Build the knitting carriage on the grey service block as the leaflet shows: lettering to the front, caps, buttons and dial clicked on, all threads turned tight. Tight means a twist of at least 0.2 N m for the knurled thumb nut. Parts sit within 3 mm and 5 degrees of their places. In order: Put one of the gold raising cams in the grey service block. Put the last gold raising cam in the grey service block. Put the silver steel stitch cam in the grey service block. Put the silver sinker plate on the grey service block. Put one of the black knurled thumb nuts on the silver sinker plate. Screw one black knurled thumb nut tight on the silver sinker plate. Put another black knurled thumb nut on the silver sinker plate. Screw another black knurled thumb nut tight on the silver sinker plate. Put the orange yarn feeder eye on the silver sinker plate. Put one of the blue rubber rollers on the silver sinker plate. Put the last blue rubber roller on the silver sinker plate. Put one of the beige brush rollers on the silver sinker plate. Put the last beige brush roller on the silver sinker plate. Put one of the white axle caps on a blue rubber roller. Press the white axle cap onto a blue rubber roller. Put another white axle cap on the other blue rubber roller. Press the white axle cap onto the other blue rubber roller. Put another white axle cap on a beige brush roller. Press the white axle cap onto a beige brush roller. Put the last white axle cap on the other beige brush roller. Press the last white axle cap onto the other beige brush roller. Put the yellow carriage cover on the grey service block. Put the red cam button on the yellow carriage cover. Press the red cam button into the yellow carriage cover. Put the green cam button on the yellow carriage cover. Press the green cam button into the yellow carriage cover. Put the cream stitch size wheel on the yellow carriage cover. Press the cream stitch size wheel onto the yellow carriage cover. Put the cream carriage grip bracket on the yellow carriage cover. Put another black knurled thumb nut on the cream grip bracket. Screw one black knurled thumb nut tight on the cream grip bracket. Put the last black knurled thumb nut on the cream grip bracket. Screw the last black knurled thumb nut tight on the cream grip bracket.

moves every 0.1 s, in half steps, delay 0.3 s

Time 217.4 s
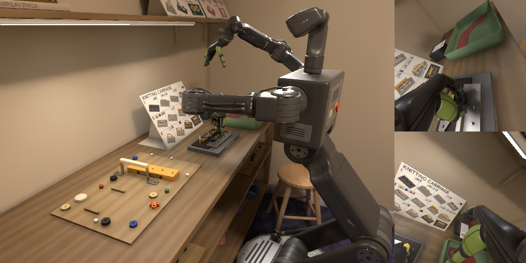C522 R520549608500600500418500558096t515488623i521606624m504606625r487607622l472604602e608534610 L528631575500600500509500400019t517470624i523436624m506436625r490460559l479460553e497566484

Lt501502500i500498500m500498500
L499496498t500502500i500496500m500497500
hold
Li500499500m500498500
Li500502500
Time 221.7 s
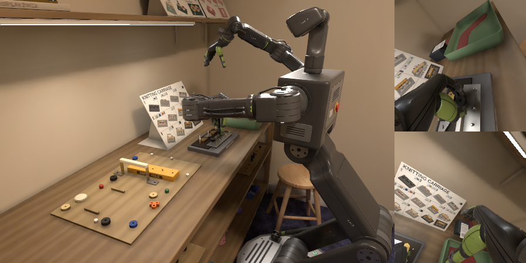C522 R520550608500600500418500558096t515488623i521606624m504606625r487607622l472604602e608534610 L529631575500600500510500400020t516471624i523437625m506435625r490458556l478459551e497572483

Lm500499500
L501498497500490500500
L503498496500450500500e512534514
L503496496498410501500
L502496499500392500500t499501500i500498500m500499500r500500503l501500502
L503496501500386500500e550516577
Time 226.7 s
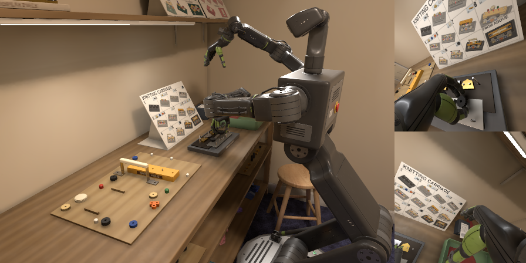C522 R521550608500600500418500558096t515488623i521606624m504606625r487607622l472604602e608534610 L528630576500600500599500514030t515476624i524431626m506431625r490460566l479461559e519578511

L499500498t500495500i500505500m500505500
L500502500500508500500
L502502499500546500500t500498500i500502499m500502500e468484475
L501500497502588499500t501493498i499504499m500502499r500500499
L502498495502608499500t501488497i499505498m500504498r500500497l501500497e432490432
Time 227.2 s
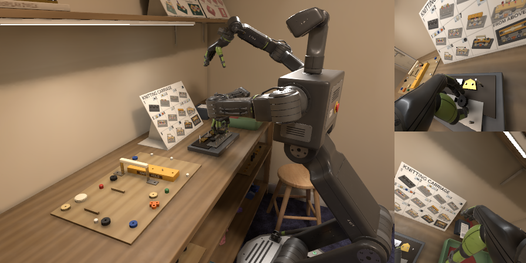C522 R520550607500600500418500558096t515488623i521606624m504606625r487607622l472604602e608534610 L528630575500600500598500521028t515475624i524432626m506431625r490460566l479461559e520579512

L501496493500612500500t501484495i499508498m500506497
L500498496500612500500t500481494i499508497m500508497r500500497
L500498496500612500500t499483494r500500497l501499497
L498496497502608499500t498483494i498509497m499509497
L498496497502600499500t498483495i498508498r500500497
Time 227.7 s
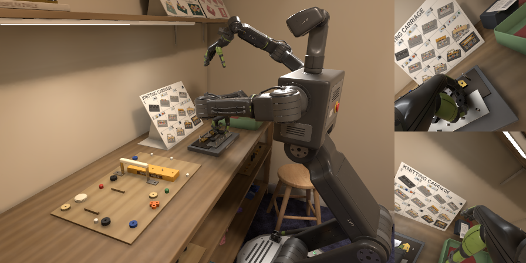C522 R520549608500600500418500558096t515488623i521606624m504606625r487607622l472604602e608534610 L529631576500600500585500448019t518470624i524437625m506435624r490460563l479461557e507575499

L496494497503568498500t498484495r500500497l500500498
L497494499503528498500i499508498m500508497l500500498
Lt498486496i499507498m500507498r500499498
Lt497489496i500506498m501505498l500499499
Lt497491498i500504499
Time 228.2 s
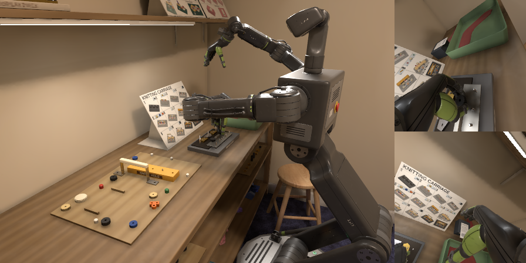C522 R520550608500600500418500558096t515488623i521606624m504606625r487607622l472604602e608534610 L529631575500600499512499401018t517469624i523437625m506435624r491460560l479460554e497572483

Lt499495499i500502499m500502499
L497496499t501500500i499499500m499500500r500501501l500501501
Lt501501500i499497500m499497500
Lt500502500i500496500m500496500
Li500497500m500497500
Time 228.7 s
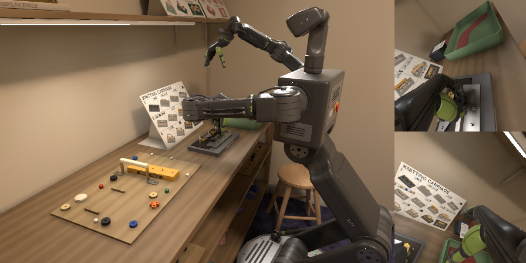C522 R520550608500600500418500558096t515488623i521606624m504606625r487607622l472604602e608534610 L529631575500600500509500400020t516471624i524438625m506435625r491459558l479459552e497572483

Lm500499500
Lt500500499m500501500
L501498497500498500500t500500499
L503498496498468501500e508524510
L503496496498424501500
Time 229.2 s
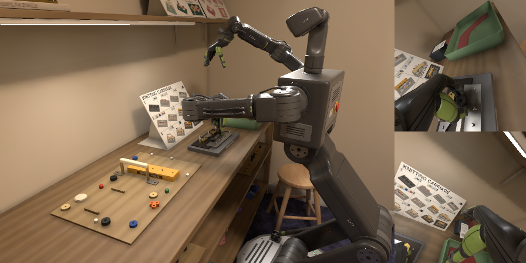C522 R520550608500600500418500558096t515488623i521606624m504606625r487607622l472604602e608534610 L528631576500600500510500400026t517474624i523433625m506431625r491460559l479460553e497572483

L503496498500396500500i500499500r500500501l500500501
L503494501501386502500t499501500m500499500r500500502l500500502
L500498500499386503500t498501501i500498501l500500503e558512584
L500498500498388501500r499499504l500500504e566506585
L499496498499386503500t498501501r499499504l500500504e568504577
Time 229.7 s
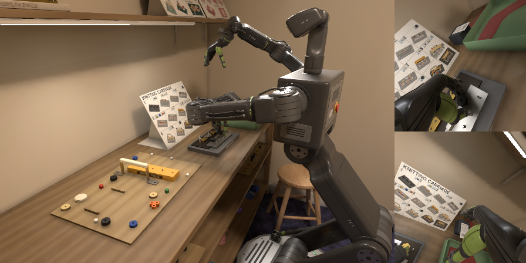C522 R520550607500600500418500558096t515488623i521606624m504606625r487607622l472604602e608535610 L528631575501600500563499422026t517474623i523433625m506432625r491461559l479460553e501578489

L500498496499386503500l501501503e571492575
L501498497499422503500m501499501r500500502l500500502
L501496497500466500500r500500502e524492523
L502498495500492500500l500500501
hold
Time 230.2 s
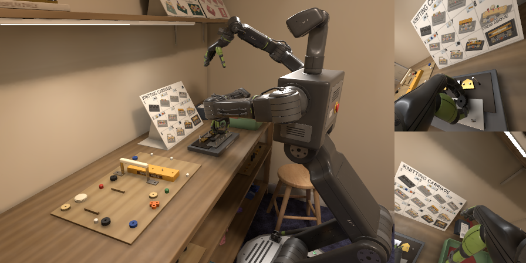C522 R520550608500600500418500558096t515488623i521606624m504606625r487607622l472604602e608535610 L528630576500600500599500513029t515476625i523431626m506431625r490460564l479461559e517579509

hold
hold
L502498499
hold
hold
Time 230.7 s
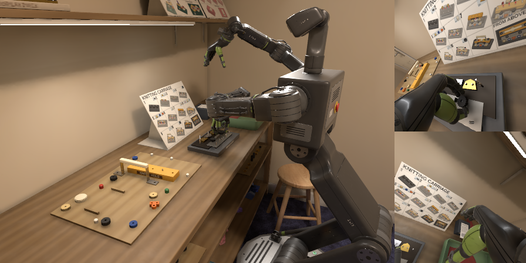C522 R520550608500600500418500558096t515488623i521606624m504606625r487607622l472604602e608534610 L528630575500600500598500521030t515476625i523431626m507430626r490460566l478461560e520578512

L499500498t500497500i500504500m500503500
L499502498500508500500t500494499i500504499m499503499
L502502499500546500500t502481495i499510497m499509497r500500498l501500498
L501500497502588499500t501493499i500504499m500503499r501500500l501500499
L499498494502608499500t501484495i499507498m500507497r500500498l500499498e430474436
L499496494500612500500t501476491i499511497m500511496r500500497l500500497
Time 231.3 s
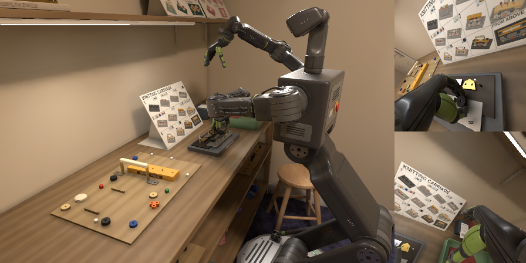C522 R520550608500600500418500558096t515488623i521606624m504606625r487607622l472604602e608534610 L528631576500600500598500518025t515474625i523434626m507433626r490460566l478461560e520578512

L500498496500612500500t500476491i499510497e440474426
L501498497500612500500t500479493r500500497l501499498
L501496497502608499500t499481493i498509497m500508497r500500497l501499498
L499496498502602499500t498485495i499507498m500506498l501499498e469470449
L499496498503570498500t498488497i499505499m500505499r500500497l500500498
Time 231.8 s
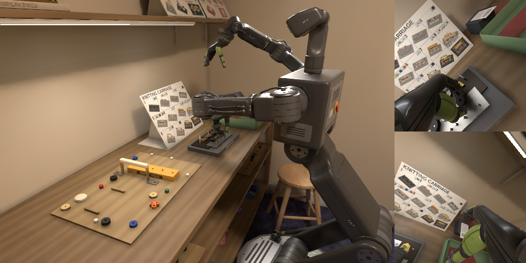C522 R520550607500600500418500558096t515488623i521606624m504606625r487607622l472604602e608534610 L529631576500600499572500431018t517470624i524437625m506436624r490460562l479461556e504573495

Lt498490497i499504499m500504499l500500498
L497496499502506499500t498491498m500504499r500499498l500500498
Lt498493498i499502499m500503499r500499498l500499498
Lt498494498m500502499
hold
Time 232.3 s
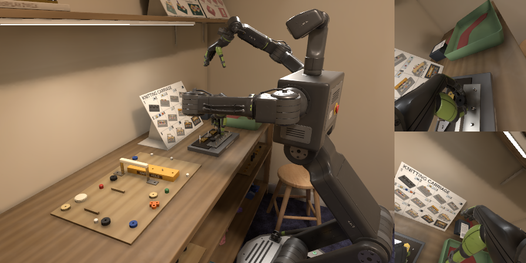C522 R520549607500600500418500558096t515488623i521606624m504606625r487607622l472604602e608535610 L529631575500600500510500400019t516471624i524437625m506435625r490460559l479460553e497568484

Lt499497500i500501500m500501500
Lt500501500i500499500m500499500r500500501l500501501
Lt500503500i500497500m500497500
Lt500503500i500496500m500496500
Lm500498500
L502498499500496500500m500499500r500500501
L503496498498464501500t499501500i500499500r500501504l501501504e508532510
L504496495497424499500i500499500m500499500
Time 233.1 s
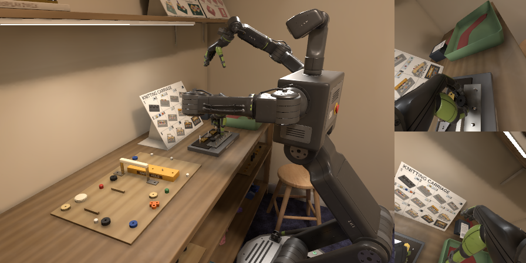C522 R520550608500600500418500558096t515488623i521606624m504606625r487607622l472604602e608535610 L528631576500600500509500400026t516474624i523434625m506432625r491459558l478460552e497568484

L503496496500398500500r500502503l500500502
L502496499501388502500i500499500r500500502l500500502e546518575
L501496502501386502500r500500502
L500498500499388503500r500500502l501501503e563516580
L499500498498388501500r500500502l500500502e568508577
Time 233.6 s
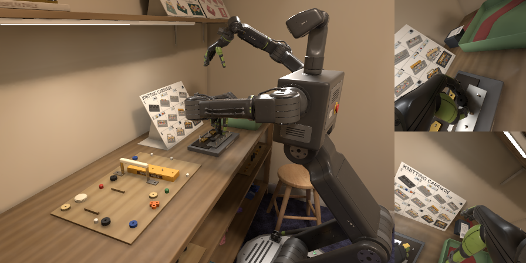C522 R520550608500600500418500558096t515488623i521606624m504606625r487607622l472604602e608535610 L528631575501600499554499416029t515475624i523432625m506431625r491460562l479461556e500574490

L499496498498388501500l500500502
L501496497498420501500r499500501
L503500494498466501500r499499501
hold
L500498496501500502500r500499501
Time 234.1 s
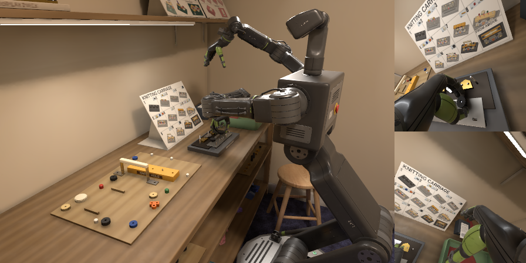C522 R520550608500600500418500558096t515488623i521606624m504606625r487607622l472604602e607535610 L528630576501600500600499505029t515476624i523431625m506431625r491460565l479461559e517578509

hold
L502498499500500500500t500498500m500502500
Lt500495500i500503500m500504500
L501500497500502500500m500504500
L501502497500534500500m500503500
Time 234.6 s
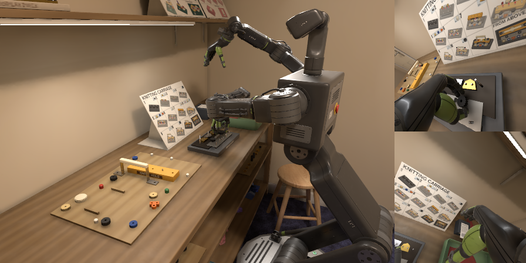C522 R520550607500600500418500558096t515488623i521606624m504606625r487607622l472604602e607535610 L528631575500600500598500520029t515476624i523431625m506431625r490460566l479461559e520579512

L498500497500578500500i500499500m500501500e447476459
L500498496500604500500t501488497i500503499m500505498r500500498l500500498
L502498495500610500500t501479493i499508498m500509496r500500497l501500497
L500498496501612497500t501474490i499511497m499511495e437478423
L498496497501612497500t500478492i499508498r500500497l501499497
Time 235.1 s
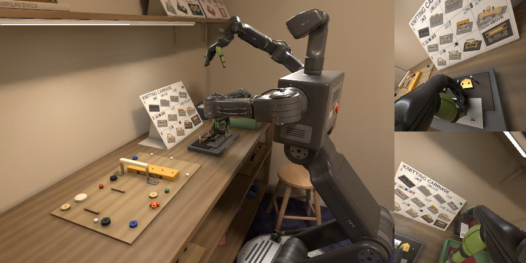C522 R521550608500600500418500558096t515488623i521606624m504606625r487607622l472604602e607535610 L528631576500600500600500493023t516472625i523434625m506434625r490460566l479461559e515577508

L498496497502608499500t499480493m500511496r500500497
L498496497502604499500t498482494l500500498e466480439
L497496499504580500500t497483494i499506498m500509497r500500497l500500498e480470463
L498496501504538500500t497485495i499505499l500500498
Lt496486496i499504499m500508498r500499497l500499498
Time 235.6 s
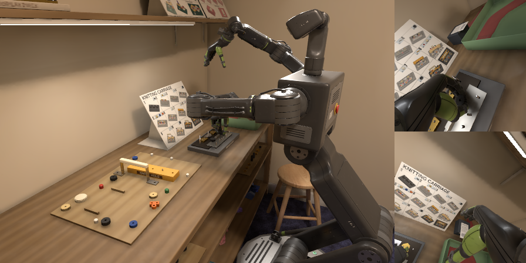C522 R520550608500600500418500558096t515488623i521606624m504606625r487607622l472604602e607535610 L529631575500600499545499411017t519469624i523437624m505435624r490460562l479460555e499572489

Lt496487496i500503499m500507498l500499498
Lt496488496i500503499m500506498r500499498
L497496499t499494499i500501500m500503499r500500499
Lt501499500i499500500m500500499r500501501l500501501
Lt501502500i500498500m500498500
